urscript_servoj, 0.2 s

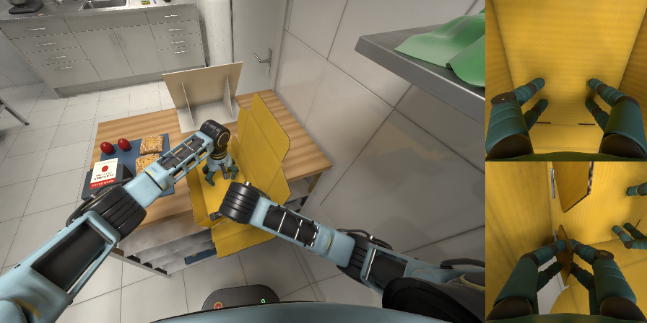R joints 20 15 -59 120 2 -114 45, 371 -48 965, 37 -13 -92, 91 26 33, 0, tips 18 -6 131, 19 8 132, -19 6 130, -19 -14 128. L joints 53 5 -60 61 46 -91 -29, 524 30 917, 0 0 -100, -26 97 0, 62, tips 18 40 131, 19 -39 131, -19 -37 131, -19 39 131. Torso joints 818. Base. Head -6 52. Camera 125 -8 1511, 61 -7 -79, -11 -99 0
servoj([0.3554, 0.2546, -1.0302, 2.1019, 0.0436, -1.9823, 0.7932]) # right
rq_move(255) # right
set_thumb([0.018, -0.006, 0.131]) # right
set_index([0.019, 0.008, 0.132]) # right
set_middle([-0.019, 0.006, 0.130]) # right
set_ring([-0.019, -0.014, 0.128]) # right
servoj([0.9233, 0.0825, -1.0541, 1.0675, 0.7978, -1.5865, -0.5033]) # left
rq_move(113) # left
set_thumb([0.018, 0.040, 0.131]) # left
set_index([0.019, -0.039, 0.131]) # left
set_middle([-0.019, -0.037, 0.131]) # left
set_ring([-0.019, 0.039, 0.131]) # left
set_torso([0.818])
set_base([0.000, 0.000, 0.0000])
set_head([-0.1064, 0.9068])

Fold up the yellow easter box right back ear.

servoj([0.3531, 0.2549, -1.0294, 2.0910, 0.0444, -1.9786, 0.7956]) # right
set_thumb([0.019, 0.007, 0.125]) # right
set_index([0.019, -0.017, 0.117]) # right
set_middle([-0.019, -0.009, 0.123]) # right
set_ring([-0.019, -0.011, 0.127]) # right
servoj([0.9331, 0.0706, -1.0601, 1.0311, 0.7959, -1.5904, -0.5134]) # left
rq_move(112) # left
set_thumb([0.019, 0.040, 0.131]) # left
set_middle([-0.019, -0.039, 0.131]) # left
set_base([0.000, 0.000, -0.0003])
